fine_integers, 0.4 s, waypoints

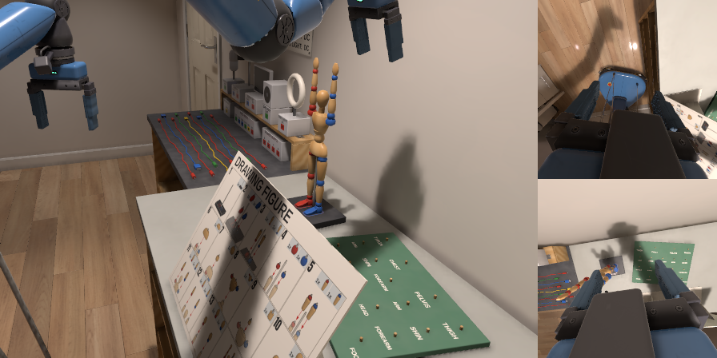R 559 -627 1222, 14 -30 -94, -91 -42 0, 94. L 512 13 1061, 0 0 -100, 0 -100 0, 94. Base. Camera -329 -408 1325, 91 0 -41, 1 -100 3
55874,-62708,122190,24710,-15691,4201,9374,51154,1292,106150,31412,4,16,9400,0,0,0

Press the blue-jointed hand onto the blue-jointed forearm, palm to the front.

53978,-65080,122047,24178,-15315,5200,9374,51212,1321,106115,31409,4,17,9400,19,5,3
